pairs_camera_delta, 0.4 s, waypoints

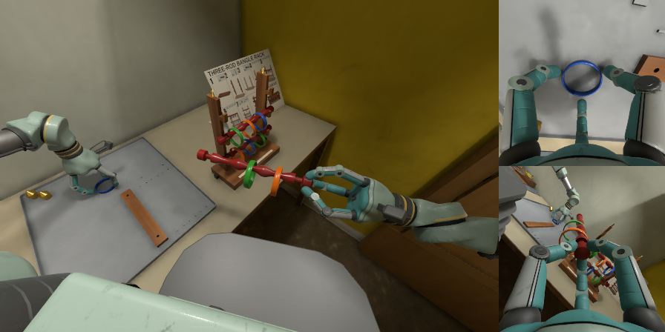R 127 37 375, -94 -29 18, 34 -85 42, 19, tips 0 -16 146, 15 8 146, -17 10 146. L -533 60 651, 0 67 74, 100 6 -5, 73, tips 0 45 146, 38 -22 147, -38 -22 146. Base. Head 12 48. Camera 553, 0 -67 -75

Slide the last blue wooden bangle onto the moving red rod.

R: position x=+0 y=+0 z=+0 rotation rx=+0.1 ry=-0.2 rz=+0.1 grip=-15 thumb thumb_x=-3 thumb_y=+21 thumb_z=-12 index index_x=-28 index_y=-15 index_z=-21 middle middle_x=+30 middle_y=-18 middle_z=-22 | L: position x=+0 y=+6 z=+6 rotation rx=+0.1 ry=+0.0 rz=+0.0 grip=+2 thumb thumb_x=+0 thumb_y=+1 thumb_z=+0 index index_x=+1 index_y=-1 index_z=+0 middle middle_x=-1 middle_y=-1 middle_z=+0 | base forward=+0 left=+0 turn_left=+0.0 | head pan=-0.1 tilt=+0.0
